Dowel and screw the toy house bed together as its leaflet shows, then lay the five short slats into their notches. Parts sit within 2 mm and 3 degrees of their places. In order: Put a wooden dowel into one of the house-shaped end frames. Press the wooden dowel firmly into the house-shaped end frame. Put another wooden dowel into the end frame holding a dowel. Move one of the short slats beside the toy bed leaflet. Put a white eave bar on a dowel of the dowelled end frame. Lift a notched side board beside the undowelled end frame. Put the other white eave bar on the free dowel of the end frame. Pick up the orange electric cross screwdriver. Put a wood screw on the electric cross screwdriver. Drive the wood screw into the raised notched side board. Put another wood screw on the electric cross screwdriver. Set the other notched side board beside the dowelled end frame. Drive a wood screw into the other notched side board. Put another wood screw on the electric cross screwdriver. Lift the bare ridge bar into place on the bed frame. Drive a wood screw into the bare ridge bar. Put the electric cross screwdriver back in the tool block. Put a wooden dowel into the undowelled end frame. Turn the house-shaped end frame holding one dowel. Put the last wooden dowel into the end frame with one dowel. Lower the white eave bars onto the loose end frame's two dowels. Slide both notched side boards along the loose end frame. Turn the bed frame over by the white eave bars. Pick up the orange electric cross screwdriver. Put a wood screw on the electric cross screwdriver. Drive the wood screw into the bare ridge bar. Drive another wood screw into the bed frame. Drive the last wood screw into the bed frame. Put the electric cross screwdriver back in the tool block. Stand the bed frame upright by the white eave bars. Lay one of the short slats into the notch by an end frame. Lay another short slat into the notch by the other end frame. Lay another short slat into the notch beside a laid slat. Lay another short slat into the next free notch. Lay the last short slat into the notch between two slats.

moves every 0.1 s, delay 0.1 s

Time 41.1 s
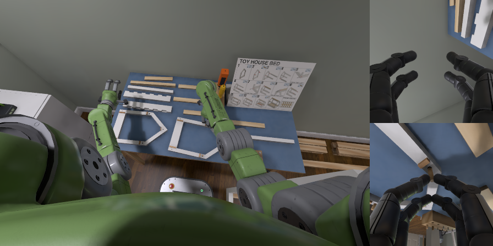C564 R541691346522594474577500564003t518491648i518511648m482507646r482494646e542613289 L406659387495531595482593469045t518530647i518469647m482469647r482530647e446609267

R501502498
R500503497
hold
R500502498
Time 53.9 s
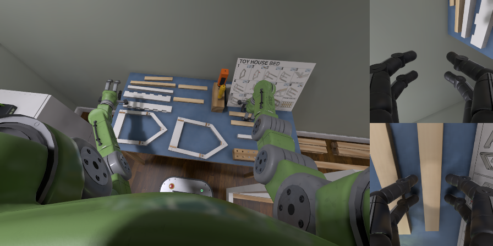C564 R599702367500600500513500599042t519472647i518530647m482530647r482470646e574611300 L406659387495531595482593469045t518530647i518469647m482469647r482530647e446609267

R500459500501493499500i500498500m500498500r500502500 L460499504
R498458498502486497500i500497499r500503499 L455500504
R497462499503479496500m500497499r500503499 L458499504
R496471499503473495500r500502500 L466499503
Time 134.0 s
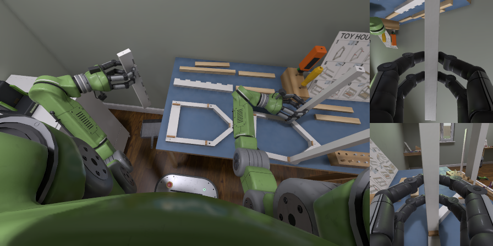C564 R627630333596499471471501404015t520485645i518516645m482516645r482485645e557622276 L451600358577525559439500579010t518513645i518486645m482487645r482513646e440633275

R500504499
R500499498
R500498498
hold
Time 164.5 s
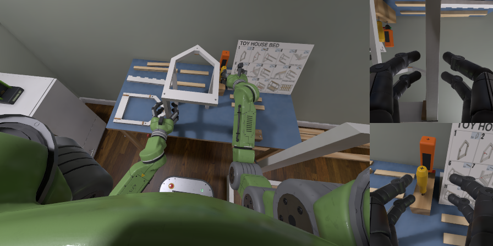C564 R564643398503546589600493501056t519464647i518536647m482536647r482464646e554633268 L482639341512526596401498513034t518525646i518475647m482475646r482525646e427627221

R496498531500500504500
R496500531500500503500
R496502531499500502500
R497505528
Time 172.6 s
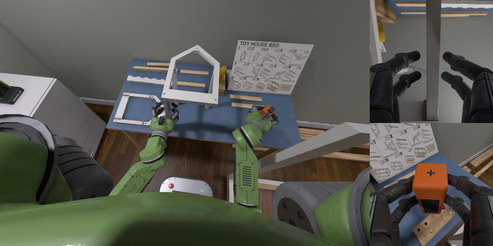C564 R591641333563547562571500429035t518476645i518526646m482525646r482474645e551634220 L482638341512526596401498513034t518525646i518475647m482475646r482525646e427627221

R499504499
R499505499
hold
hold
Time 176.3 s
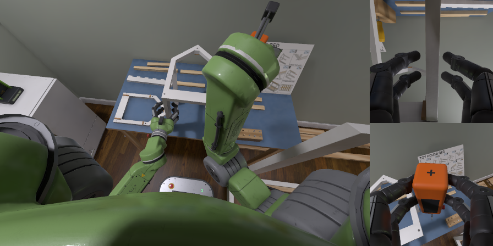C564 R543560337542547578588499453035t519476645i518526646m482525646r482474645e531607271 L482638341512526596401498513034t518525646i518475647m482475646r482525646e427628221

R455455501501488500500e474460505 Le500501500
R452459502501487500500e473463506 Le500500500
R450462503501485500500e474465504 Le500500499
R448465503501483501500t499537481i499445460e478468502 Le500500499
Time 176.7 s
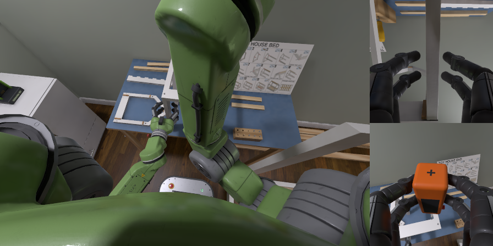C564 R523542338528547584595499469035t519476645i518526646m482525646r482474645e520589273 L482638341512526596401498513034t518525646i518475647m482475646r482525646e427628221

R447470503501481501500e481473501 Le500501500
R444482502501477500500
R444495502501473500500
R451516503501471500500
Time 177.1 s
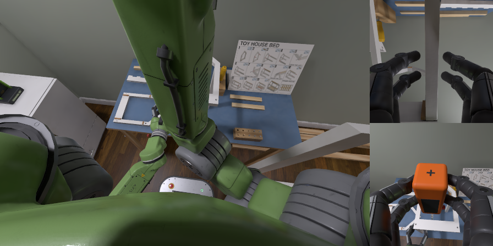C564 R498532340501547588600499499035t519476645i518526646m482525646r482474645e512577274 L482638341512526596401498513034t518525646i518475647m482475646r482525646e427628221

R462535503500470500500
R478544502500473501500
R490544500500478501500
R497537499500484500500
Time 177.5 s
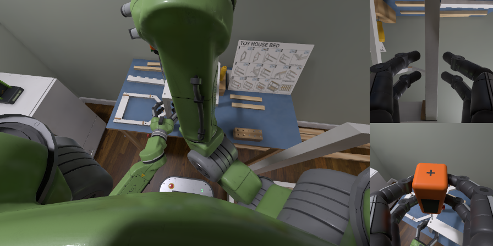C564 R482549341464547581591499541035t519476645i518526646m482525646r482474645e522592273 L482638341512526596401498513034t518525646i518475647m482475646r482525646e427628221

R500529499500489500500
R501516499
hold
hold
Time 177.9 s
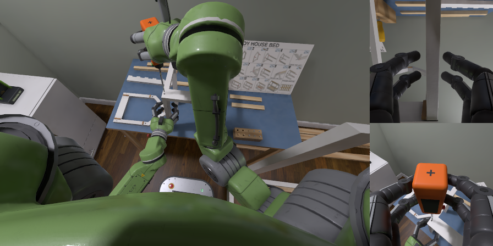C564 R482557342456547577587499550035t519476645i518526646m482525646r482474645e527599272 L482638341512526596401498513034t518525646i518475647m482475646r482525646e427628221

hold
R501499498
hold
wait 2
Lt500496500i500505500m500504500r500496500
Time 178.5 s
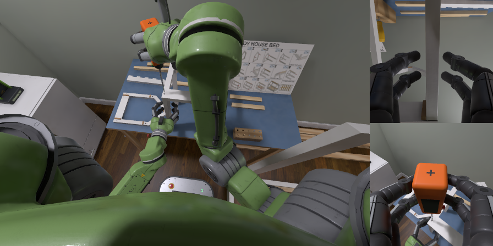C564 R482557341457547577587499550035t519476645i518526646m482525646r482474645e527599272 L482638341512526596401498513034t518525646i518475647m482475646r482525646e427628221

hold
Lt500496500i500505500
Lt500496500i500505500m500504500r500496500
Lt500496500i500505500m500504500r500496500
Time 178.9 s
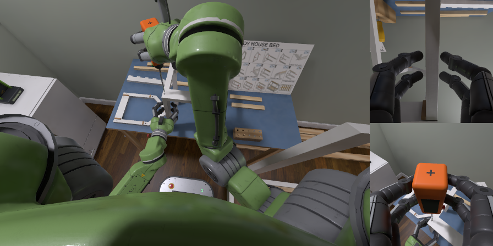C564 R482557341457547577587499550035t519476645i518526646m482525646r482474645e527599271 L482638341512526596401498513024t518520646i518480647m482479646r482521646e427628221

Lt500496500i500505500
Lt500496500i500505500m500504500r500496500
Lt500496500i500505500m500504500r500496500
Lt500501500i500500499
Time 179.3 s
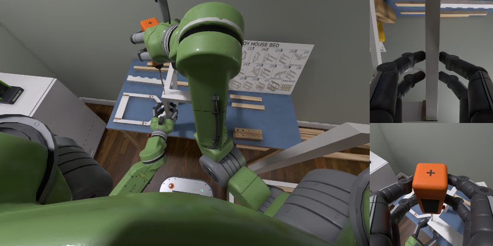C564 R482557341457547577587499550035t519476645i518526646m482525646r482474645e527599271 L482638341512526596401498513016t518516647i518484647m482483646r482517646e427628221

Lt500501500i500500499m500504500r500501500
Lt500498500i500504499m500501500r500499500
Lt500482492i500526488m500522489r500476489
Lt500467481i500544471m500541472r500457472
Lt500459471i500553454m500550456r500448456
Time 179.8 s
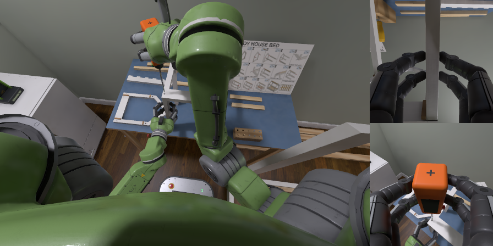C564 R482557341457547577587499550035t519476645i518526646m482525646r482474645e527599271 L482638341512526596401498513012t518515646i518486646m482487645r482515646e427628221

Lt500461472m500549458r500449457
Lt500462473r500450459
hold
Ri499445460r499553467
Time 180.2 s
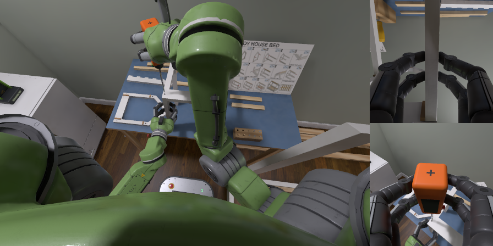C564 R482557341457547577587499550035t519476645i518526646m482525646r482474645e527599271 L482638341512526596401498513011t518513645i518487646m482487645r482514645e427628221

hold
hold
L501499498
L501498498
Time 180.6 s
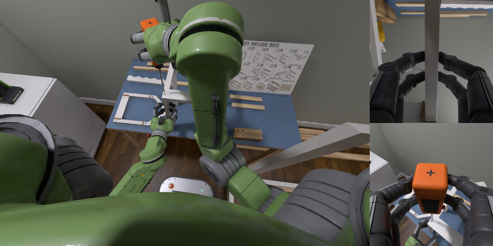C564 R482557341457547577587499550035t519476645i518526646m482525646r482474645e527599271 L482638341512526596401498513011t518513645i518487646m482487645r482514645e427628221

L501498498
hold
hold
hold
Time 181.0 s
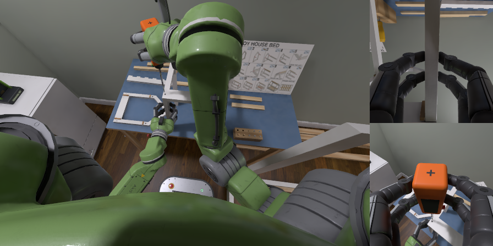C564 R482557341457547577587499550035t519476645i518526646m482525646r482474645e527599271 L482638341512526596401498513011t518513645i518487646m482487645r482514645e427628221

hold
R502499498
R503500497
R504502495500500501500
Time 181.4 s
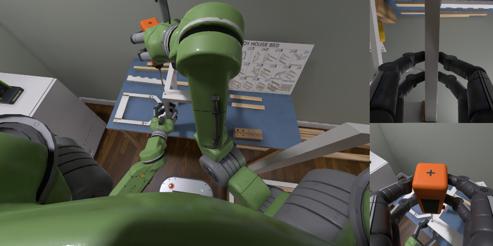C564 R482557341457547577587499550035t519476645i518526646m482525646r482474645e527599271 L482638341512526596401498513011t518513645i518487646m482487645r482514645e427628221

R504505496
R503506497
R501507498i499445459m499448462r499553467
R500508498
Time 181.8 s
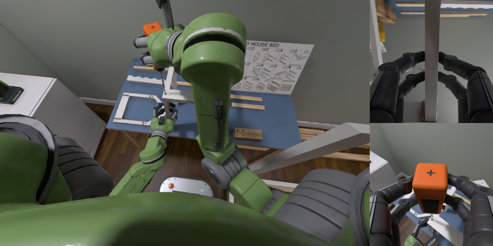C564 R483559341456547577587500550035t519476645i518526646m482525646r482474645e529601270 L482638341512526596401498513011t518513645i518487646m482487645r482514645e427628221

R501507498
R501505498
R501506499 L500499499500499500500
R501506499
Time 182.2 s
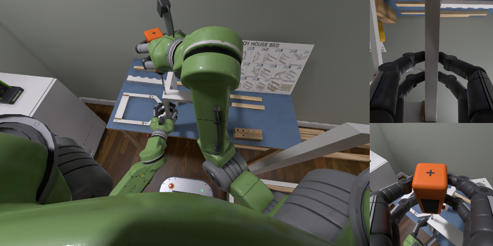C564 R483563341456547577587500550035t519475645i518526646m482524646r482474645e530605268 L482638341512526596401498513011t518513645i518487646m482487645r482514645e427628221

R501505499
R500506500 L501498500i500552453m500549459
R500508502
R500509502
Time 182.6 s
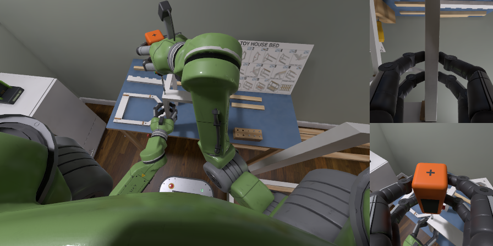C564 R483563341456546577587500550035t519475645i518526646m482524645r482474645e530605268 L482638341511526596401498512011t518513645i518487646m482487645r482514645e427628222

R500509502498500499500
hold
R500509502 L501498500500499500500
hold
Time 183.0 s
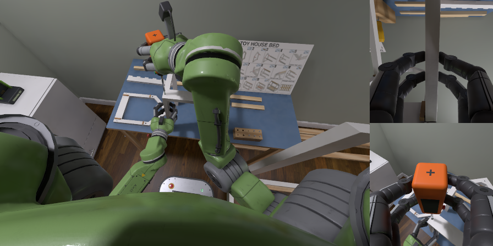C564 R483564341455546577587500550035t519475645i518526646m482524645r482474645e531605269 L482638342511526596401498512011t518513645i518487646m482487645r482514645e427628222

R500509502
hold
hold
L500498500500499500500
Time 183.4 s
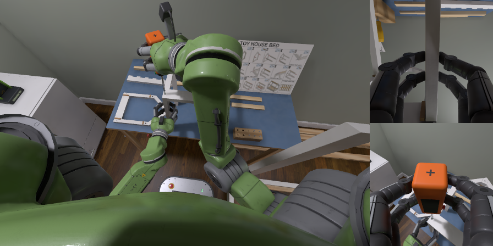C564 R483564341455546577587500550035t519475645i518526646m482524645r482474645e531606268 L482638342511526596401498512011t518513645i518487646m482487645r482514645e427628222

hold
R500508501 L501498500
R500508501
hold
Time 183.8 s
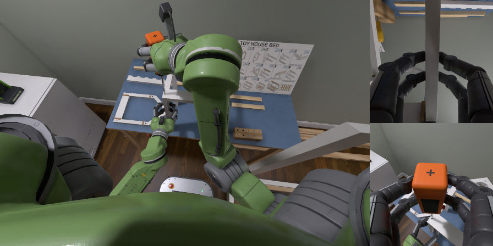C564 R483564341455546577586500550035t519475645i518526646m482524645r482474645e531606268 L482638342510526596401498511011t518513645i518487646m482487645r482514645e427629222

hold
hold
R499508502 L501498500500498500500
R499509502
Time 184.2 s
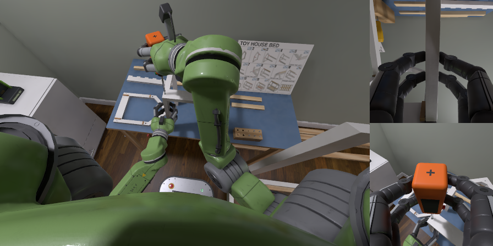C564 R483565341455546577586500550035t519475645i518526646m482524645r482474645e531606268 L482638342510526596401498511011t518513645i518487646m482487645r482514645e427629223

R499510502
L500498499500498499500
R499511502t500539478i500446463m500448464r500553465
L501498500500498500500
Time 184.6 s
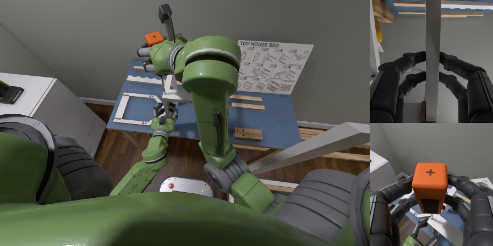C564 R483565341455546577586500550035t519475645i518526646m482524645r482474645e531606268 L482638342509526596400498509011t518514645i518487645m482487645r482514645e426629224

R500511502
R500511502 Lm500549461
hold
R499511503
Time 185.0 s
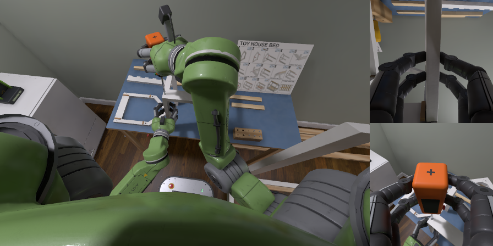C564 R483565341455546577586500550035t519476645i518526646m482525645r482474645e531607268 L482638342508526596400498508011t518514645i518487645m482487645r482514645e426629224

L501498500500498500500
R500511502
R500511502
hold
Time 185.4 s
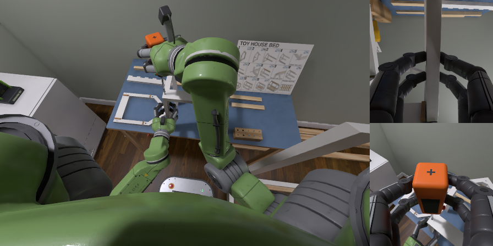C564 R483566341455546577586500551035t519476645i518526646m482525645r482474645e531607268 L482638342507526596400498508010t518514646i518487645m482487645r482514645e426629225

R500511502
hold
R499511502 L500498500500498500500
hold
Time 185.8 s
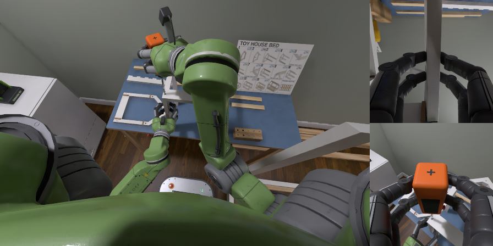C564 R483566341455546577586500551035t519476645i518526646m482525645r482474645e531607268 L482638342507526596400498507011t518514646i518488645m482487644r482514645e426629225

R500511503
R500511503
R500511502 Li500551455m500548462
R499511502
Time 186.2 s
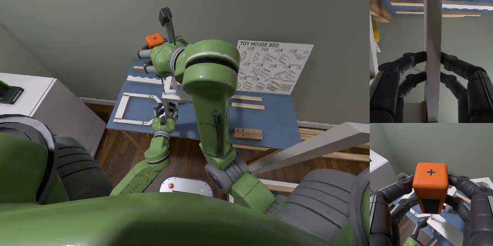C564 R483566341455546577586500551035t519476645i518526646m482525645r482474645e531607268 L482638342506526596400498507011t518514646i518488645m482487644r482514646e426629225

R499511502 L501498500499498499500
hold
R500512502 L500498500500498500500
hold
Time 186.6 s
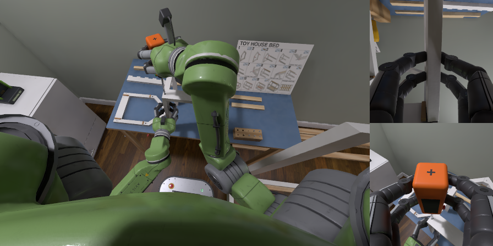C564 R483566341455545577586500551035t519476645i518526646m482525645r482474645e531608267 L482638342505526596400498506011t518515646i518488645m482488644r482514646e426630226

hold
hold
R499512503
L500498500500498500500t501460472i500550456m500547463r500450457
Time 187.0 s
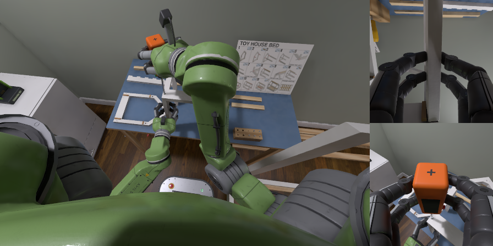C564 R483567341455545577586500551035t519476645i518526646m482525645r482474645e531608267 L482638342505526596400498506011t518515646i518488645m482488644r482514646e426630226

hold
R500512502
R500512502
L500498499500498499500
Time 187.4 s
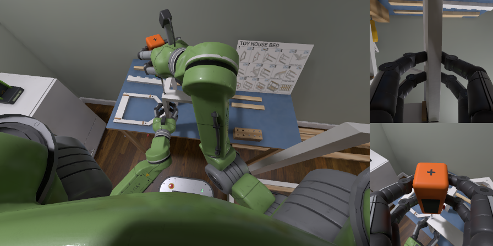C564 R483567341455545577586500551035t519476645i518526646m482525645r482474645e532608267 L482638342504526596400498505011t519515646i518488645m482488644r482514646e426630227

R500511502
R500509502
R500507501 L501498499i500550457m500547464
R500505501
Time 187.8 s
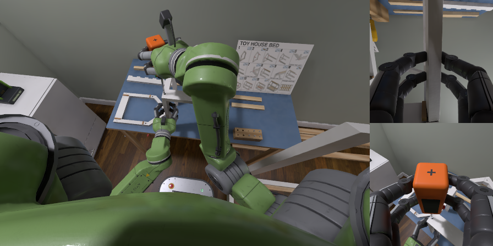C564 R483567341455546577586500551035t519476645i518527646m482525646r482474645e532608267 L482638341504526597400498505011t519515646i518488645m482488644r482514646e425630227

hold
hold
hold
L501498499500498500500
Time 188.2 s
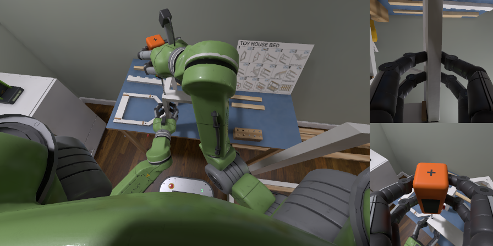C564 R483567341455546576586500551035t519476645i518527646m482525645r482474645e532607267 L482638341504526597400498504011t519515646i518488645m482488644r482514646e425630227

hold
L500498499500498499500
L500498499500497499500
R501505500 L501498499
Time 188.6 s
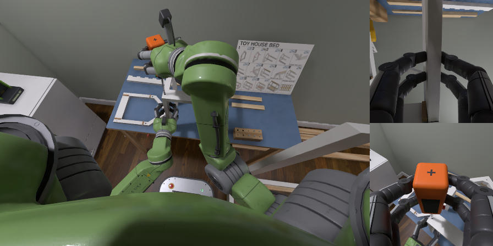C564 R483567341455546577586500550035t519476645i518527646m482525646r482474645e531607267 L482638341502526597400498502011t519515646i518488645m482488644r482514646e425630228

L501498499499498500500
Lt500460471m500547465
hold
hold
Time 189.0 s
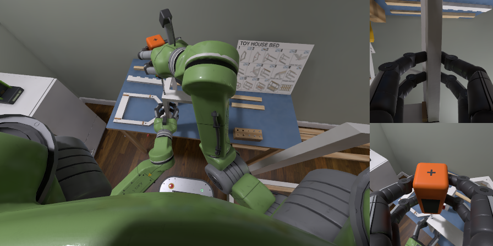C564 R483567341455546577586500550035t519476645i518527646m482525646r482474645e532607267 L482638341500527596400498501011t519515646i518488645m482488644r482514646e426631229

R500507500 L501498499500498499500
R500508501 L501498500
R501510501 L501498500500497500500
R501511502
